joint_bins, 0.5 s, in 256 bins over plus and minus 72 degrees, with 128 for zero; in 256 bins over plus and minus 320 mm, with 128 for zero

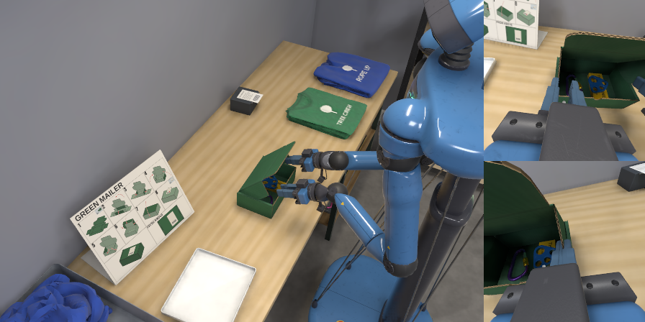R joints -27 -18 106 -48 -33 54, 499 -105 899, 92 1 -39, 1 -100 0, 2. L joints -35 -27 121 -46 -44 48, 438 104 945, 91 -2 -42, -5 -100 -7, 22. Torso joints 727. Base. Camera 37 1213 2230, 33 -64 -70, -88 -47 1

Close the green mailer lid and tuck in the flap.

128 128 128 128 128 128 0 126 139 158 166 82 37 255 128 128 128 128
